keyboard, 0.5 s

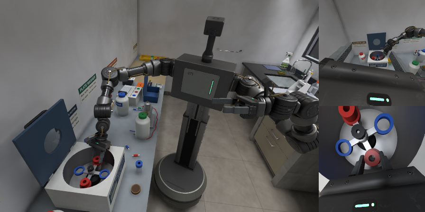R -303 794 603, -16 90 -40, -93 0 38, 41. L 235 296 472, -100 7 3, 5 32 94, 110. Base. Camera 940, 4 56 83, 100 -7 0

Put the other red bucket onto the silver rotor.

R> f1 z15
